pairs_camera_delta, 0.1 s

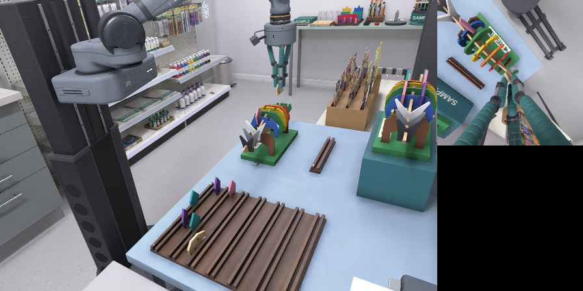R 211 -213 1044, 9 87 49, -85 -18 49, 11. Base. Camera 1342, -9 -86 -49

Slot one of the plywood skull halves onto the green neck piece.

position x=+9 y=+8 z=+26 rotation rx=+0.2 ry=+0.1 rz=-0.5 grip=-11 | base forward=+0 left=+0 turn_left=+0.0
